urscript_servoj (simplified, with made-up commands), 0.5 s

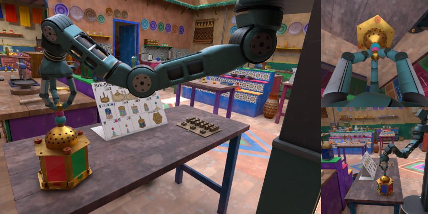R joints -52 63 64 -31 -98 -140, 487 436 273, 0 0 -100, -100 -1 0, 17, tips 0 -14 151, 15 9 151, -16 9 151. Torso joints 641. Base. Camera -184 603 466, 70 -66 -29, -67 -74 6
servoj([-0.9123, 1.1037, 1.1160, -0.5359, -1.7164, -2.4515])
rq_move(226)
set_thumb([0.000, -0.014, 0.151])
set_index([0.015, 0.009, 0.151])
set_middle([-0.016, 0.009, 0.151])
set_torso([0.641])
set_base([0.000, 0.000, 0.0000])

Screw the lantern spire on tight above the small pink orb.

servoj([-0.9390, 1.2441, 0.7703, -0.7360, -1.8545, -1.9222])
rq_move(252)
set_thumb([0.000, 0.000, 0.144])
set_index([-0.003, -0.002, 0.140])
set_middle([0.004, -0.002, 0.139])
set_base([0.000, 0.000, -0.0001])
